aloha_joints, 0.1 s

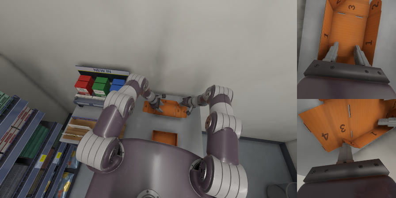R joints 6 89 2 67 -103 -30 104, 565 -131 29, 26 46 -85, -4 88 47, 0. L joints -7 83 16 60 70 32 35, 508 18 20, 6 -52 -85, -100 -5 -4, 50. Torso joints 919. Base. Camera 8 13 930, 52 11 -85, 21 -98 0
[-0.127, 1.452, 0.277, 1.052, 1.227, 0.567, 0.605, 0.53, 0.097, 1.551, 0.039, 1.174, -1.800, -0.519, 1.821, 0.00, 0.919, 0.000, 0.000, 0.000]

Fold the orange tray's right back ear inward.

[-0.133, 1.472, 0.286, 1.030, 1.255, 0.549, 0.575, 0.53, 0.051, 1.509, 0.070, 1.230, -1.750, -0.499, 1.792, 0.00, 0.918, 0.000, 0.000, 0.000]
